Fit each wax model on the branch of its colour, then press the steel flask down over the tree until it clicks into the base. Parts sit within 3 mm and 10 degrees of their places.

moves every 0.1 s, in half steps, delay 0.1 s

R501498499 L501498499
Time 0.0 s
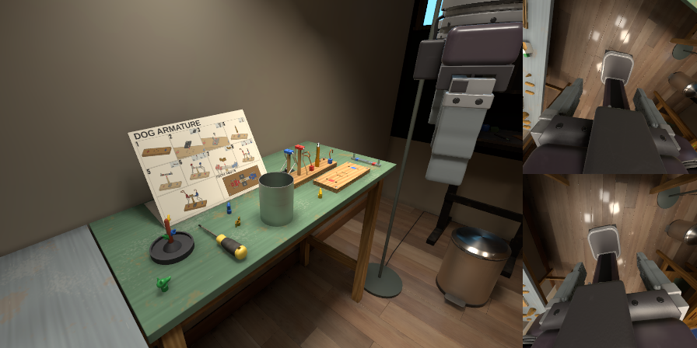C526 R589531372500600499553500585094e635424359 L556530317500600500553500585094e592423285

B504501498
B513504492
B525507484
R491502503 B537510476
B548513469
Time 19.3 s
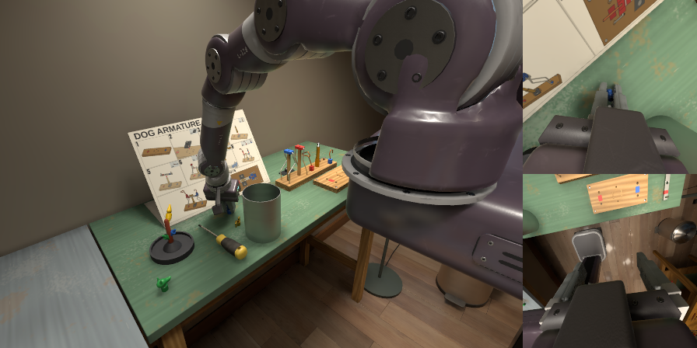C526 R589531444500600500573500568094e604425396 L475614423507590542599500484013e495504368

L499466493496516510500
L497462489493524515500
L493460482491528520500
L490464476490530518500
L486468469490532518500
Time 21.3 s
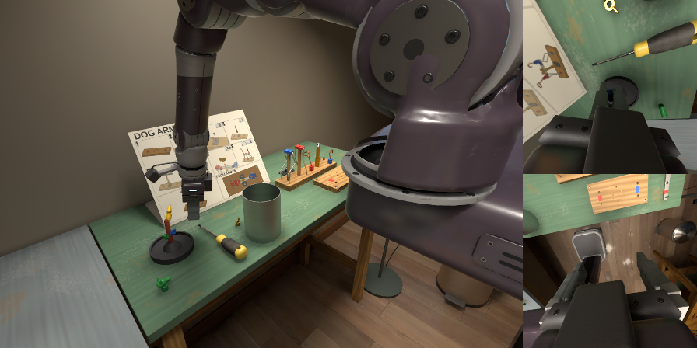C526 R589531444500600500573500568094e604425396 L456597390484598510520513403013e489479361

L479498459483532508500
L481496463486528508500
L486496472489520506500
L493496482493514504500
L496498490496508501500
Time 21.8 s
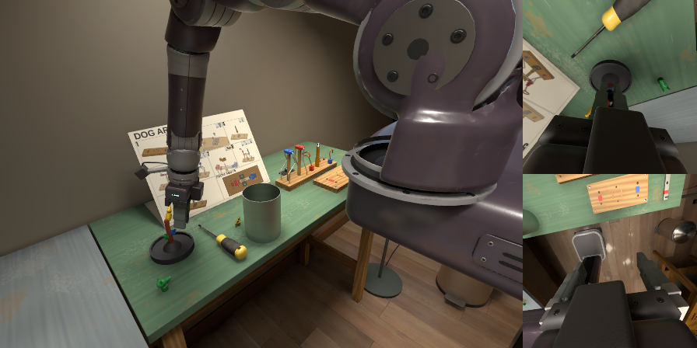C526 R589531444500600500573500568094e604425396 L451596381479598503495502400013e487479357

hold
L500498497
hold
hold
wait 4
L499502499
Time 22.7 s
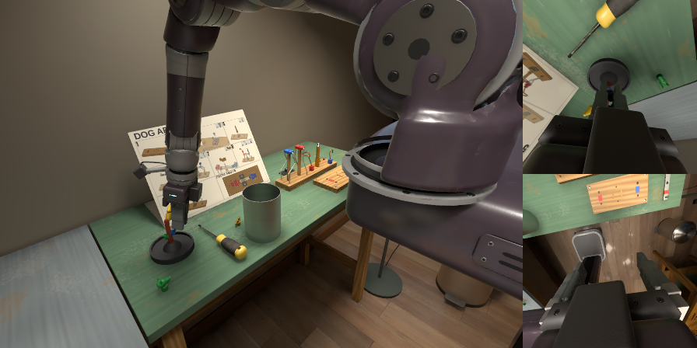C526 R589531444500600500573500568094e604425396 L450596380479598502493500400013e487479357

L496506499
L497506497
L499506499
L500508500
L501508501
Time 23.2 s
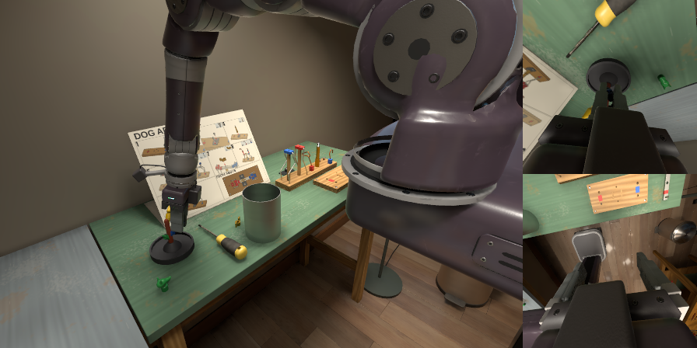C526 R589531444500600500573500568094e604425396 L449598380479598502493500400013e486480357

L499508499
L496506499
L494508497500500500500
L494508497
L497506497
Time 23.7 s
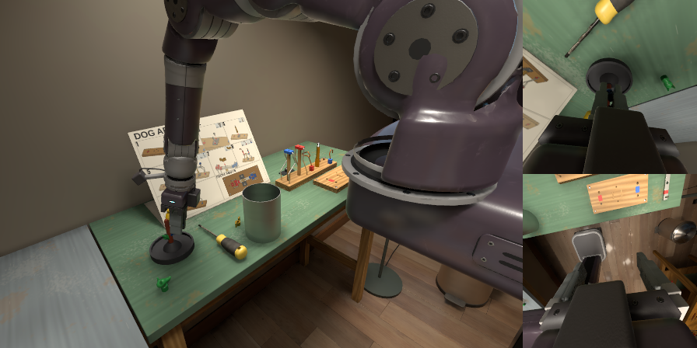C526 R589531444500600500573500568094e604425396 L448601380479598502493501400013e486483357

hold
hold
hold
L500502497500500500513
hold
hold
